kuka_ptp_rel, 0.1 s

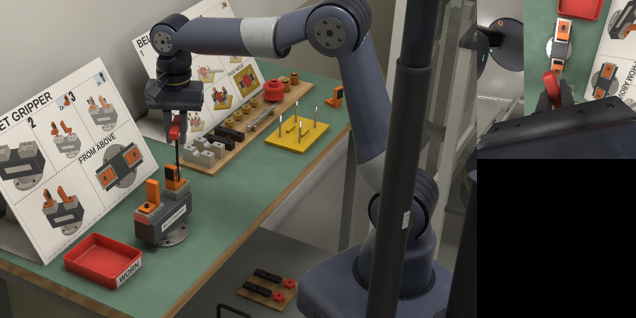R joints -32 29 69 1 82 71, 463 260 1113, -2 1 -100, 63 78 0, 17. Torso joints 530. Base. Camera -770 936 1934, 70 -47 -53, -56 -83 1

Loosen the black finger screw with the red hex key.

PTP_REL {A1 0.00, A2 -0.12, A3 0.21, A4 0.00, A5 -0.31, A6 12.79}
GRIP(0.1)
